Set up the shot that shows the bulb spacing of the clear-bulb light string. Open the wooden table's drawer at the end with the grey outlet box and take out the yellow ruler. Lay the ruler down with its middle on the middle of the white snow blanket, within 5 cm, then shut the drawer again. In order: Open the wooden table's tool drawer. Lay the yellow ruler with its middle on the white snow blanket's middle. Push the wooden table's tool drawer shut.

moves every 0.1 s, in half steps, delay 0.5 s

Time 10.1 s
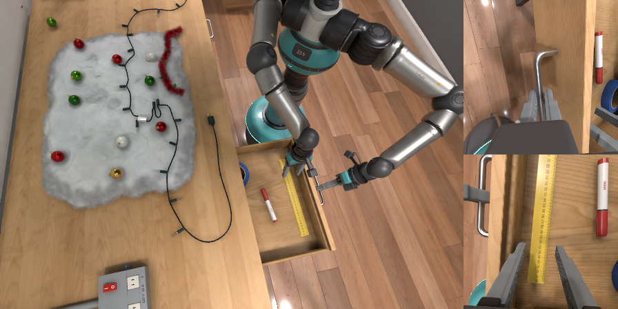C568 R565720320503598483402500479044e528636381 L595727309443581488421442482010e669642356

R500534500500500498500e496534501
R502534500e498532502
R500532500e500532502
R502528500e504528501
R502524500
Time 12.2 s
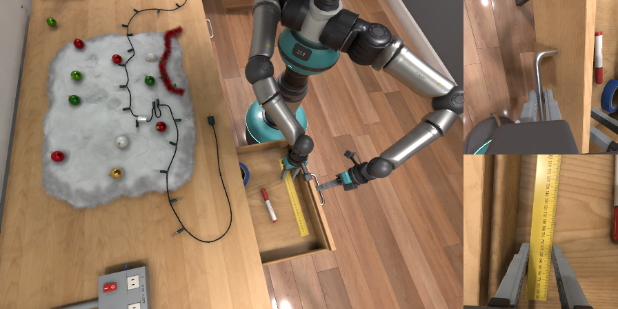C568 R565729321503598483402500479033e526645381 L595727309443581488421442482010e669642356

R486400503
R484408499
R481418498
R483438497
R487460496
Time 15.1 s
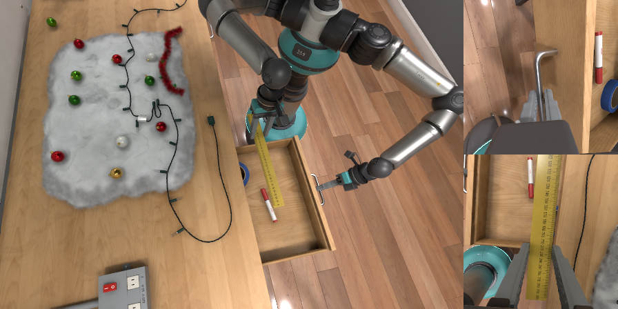C568 R522667339495598480403490477033e490608408 L595726309443581488421441482010e669642356

R396500543500498508500
R399500545500498508500
R399500545498500509500e474516566
R397500545498500509500e480514563
R398498543500498508500e485514558
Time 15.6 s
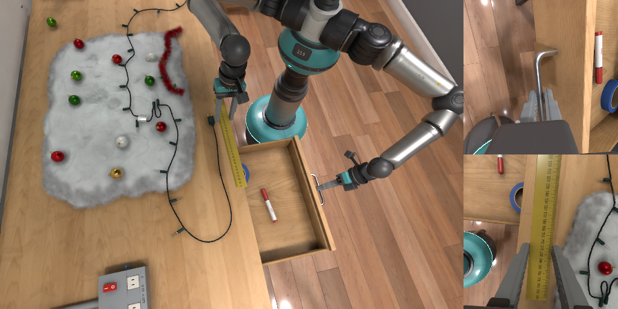C568 R494665351489597478404484476033e477610426 L595726309443581488421441482010e669642356

R397500545500498508500
R396500543498498509500
R399498545497500507500
R399498545499500506500
R399500545500498508500
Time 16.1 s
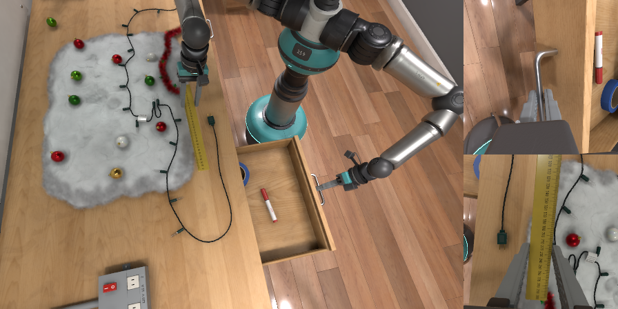C568 R469665362483596477406477475033e471614440 L595726309443581488421441482010e669642356

R396500543498498509500
R396500543498500509500e500506520
R397502545498500509500
R399504545498498509500
R399512545500498508500
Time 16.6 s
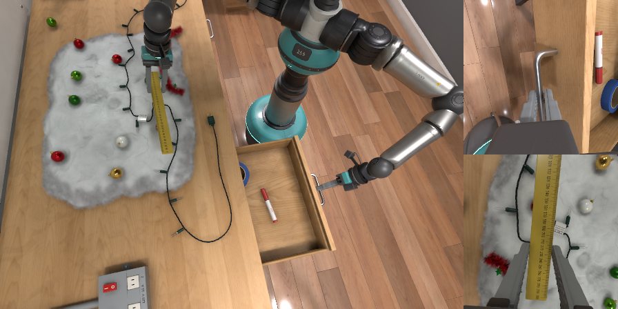C568 R441665375478594475408471474033e468620453 L595726309443581488421441482010e669642356

R400516542498498509500
R406520539498498509500
R414522537500500508500
R434516527499500506500
R456512517
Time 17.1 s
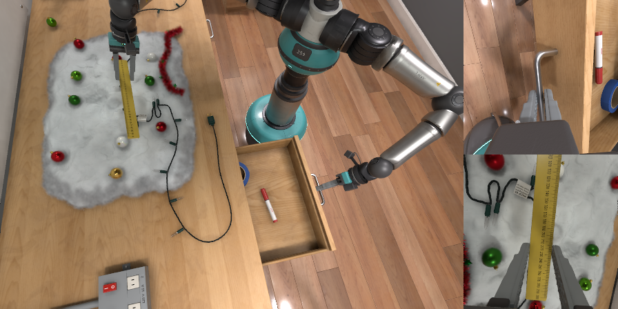C568 R413666387472592473410465474033e468623458 L595726309443581488421441482010e669642356

R479506508
hold
hold
hold
hold
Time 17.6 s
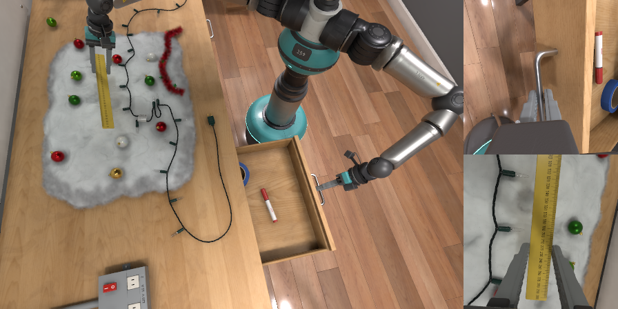C568 R391672397467590471413459473033e467627449 L595726309443581488421441482010e669642356

hold
hold
R500496500
hold
R502498498
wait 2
R500514498
R499528496
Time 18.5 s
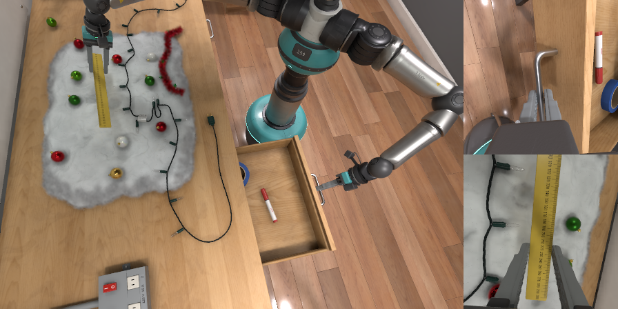C568 R390672397467590471413459473033e467627449 L595726309443581488421441482010e669642356

R499542496
R499548496
R499544496498498502500
R500534498
R500526500500500500500
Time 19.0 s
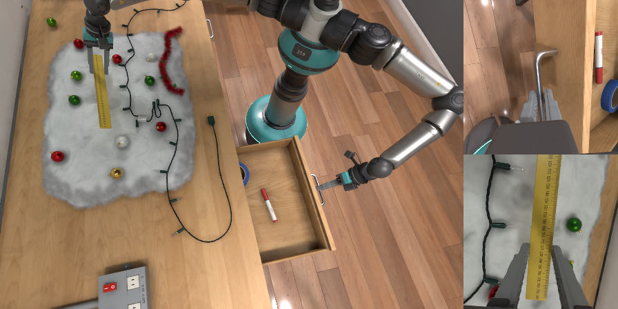C568 R389675397467590471413459473033e467628448 L595726309443581488421441482010e669642356

R502522498
R502514498
hold
hold
hold
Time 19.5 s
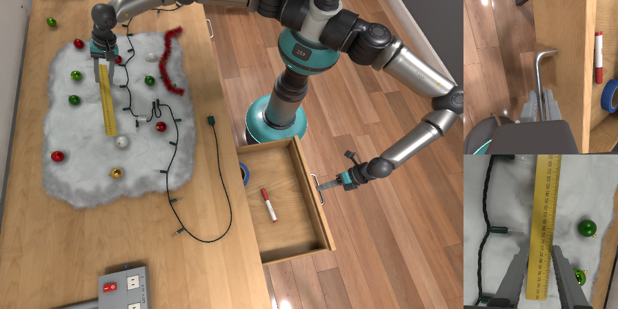C568 R389685396466589471413458473033e466633450 L595726309443581488421442482010e669642356

R500502500500500500513
hold
hold
hold
hold
hold
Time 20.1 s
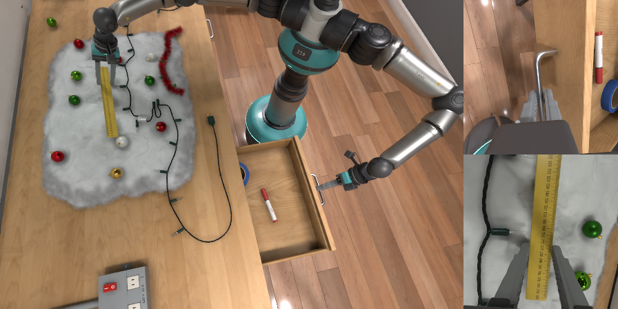C568 R389687396466590471413458473033e466633449 L595726309443581488421442482010e669642356

R502486502 L498502492
R507468505 L484502489
R510446508 L460502485
R514430509 L435502480
R523420512 L418502476
R531416514e507464537 L409500475
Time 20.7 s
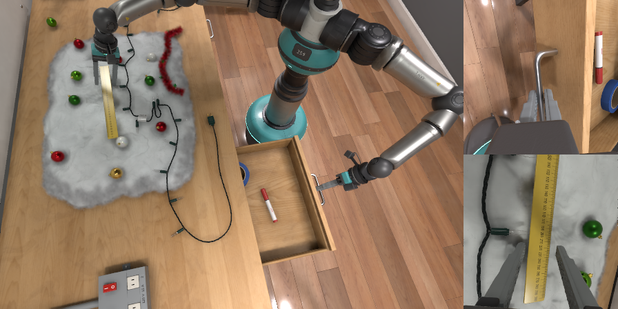C568 R389687396466590471413459473046e466633450 L595726309443581488421442482010e669642356

R540416515 L403500474
R546420515 L401500473
R546428515 L399500473
R541438512 L401500475
R530454508 L401500475
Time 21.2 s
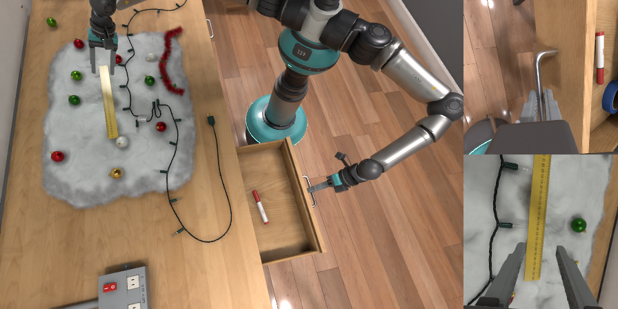C568 R394670399466589471413458473046e467625457 L582727306444582488420443482010e659642346

R519470504 L401500475e411506471
R508488500 L402500477e410504477
L410500479
L423500481
L436500484
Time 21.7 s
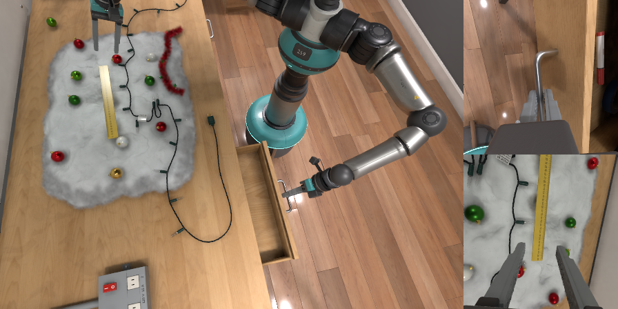C568 R406650403466589471413458473046e469621466 L558727300444582488420443482010e638643336

L446500486
R500500498 L453500489
L459500490
L466500492
L476500494
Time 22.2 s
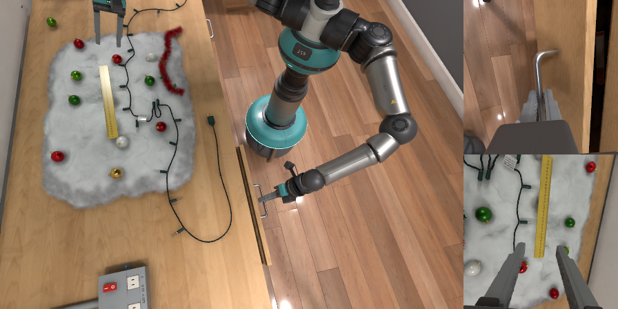C568 R407648404466590471413459473046e469620466 L538727296444582488420443482010e622645332

hold
hold
hold
hold
R496504499
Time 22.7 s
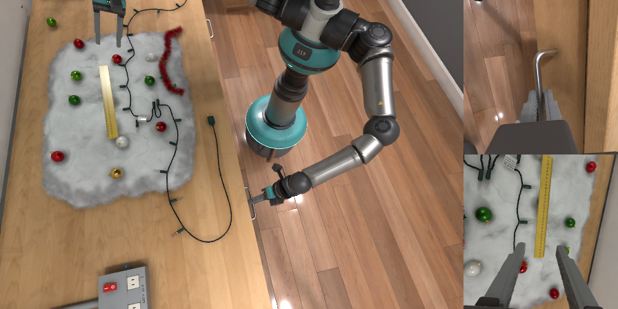C568 R408647404466590471413459473046e469620466 L529727294445582488420443482010e613647332

R493504497
R495504497
hold
hold
L489500498498502502518
L498500498
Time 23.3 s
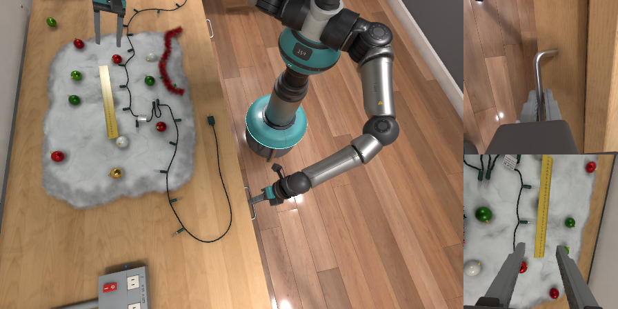C568 R407648404466590471413459473046e469620466 L529727294445583488419444482010e613647332

L500500500
L506500501
L511486502
L521470504
L536450507
L547436509e559448501
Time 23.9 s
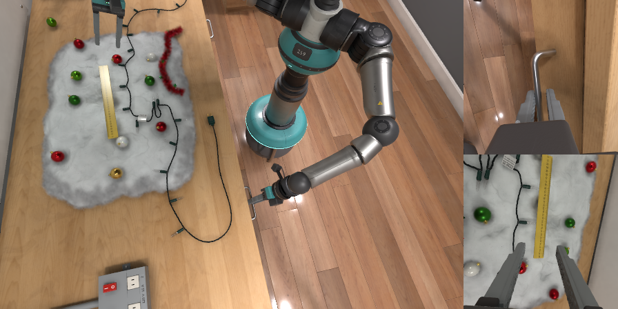C568 R407648403467590471413459473046e469620466 L528727294444582488420443482025e613647332

L551428510500500500500
L547430511
L536446509
L524466506
L511484502
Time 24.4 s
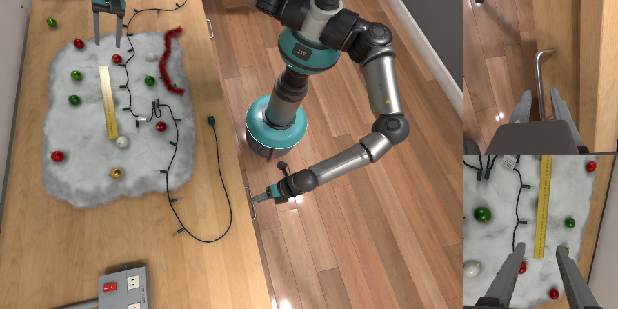C568 R407648403467590471413459473046e469620466 L534719295444582488420442483028e623639332

L504494501
hold
hold
hold
hold
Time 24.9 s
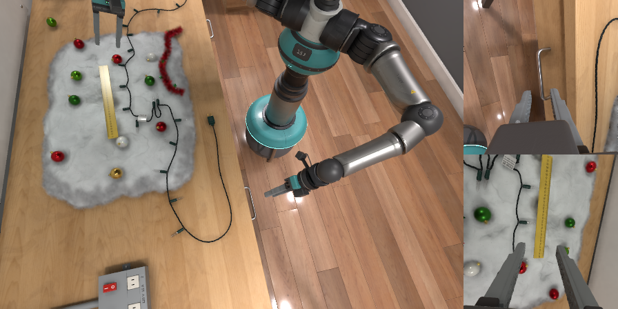C568 R407648403467590471413459473046e469620465 L544705297444582487420442483028e634633334

hold
hold
hold
hold
hold
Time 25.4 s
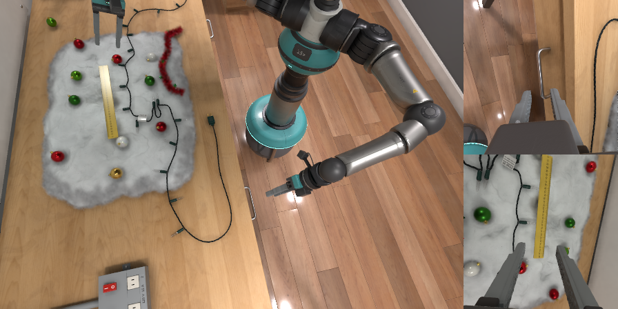C568 R407648403467590471413459473046e469620466 L544704297444582488420442483028e634633334

hold
hold
hold
hold
